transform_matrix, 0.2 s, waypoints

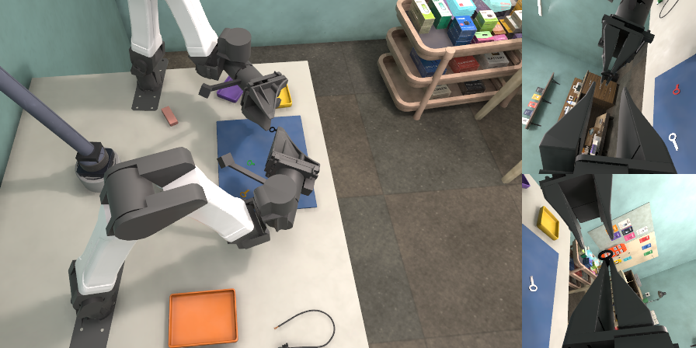R 413 21 152, 22 97 4, 22 -9 97, 4. L 386 53 151, 61 -79 -3, -22 -13 -97, 31. Camera 389 -497 821, -1 53 -85, 100 3 0
right matrix: -0.950 0.220 0.220 0.413 0.205 -0.088 0.975 0.021 0.234 0.971 0.039 0.152; gripper: 0.004
left matrix: -0.764 -0.219 0.607 0.386 -0.593 -0.132 -0.794 0.053 0.254 -0.967 -0.029 0.151; gripper: 0.031

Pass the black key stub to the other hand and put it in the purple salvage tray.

right gripper: 0.003
left matrix: -0.766 -0.207 0.609 0.390 -0.594 -0.136 -0.793 0.039 0.247 -0.969 -0.019 0.154
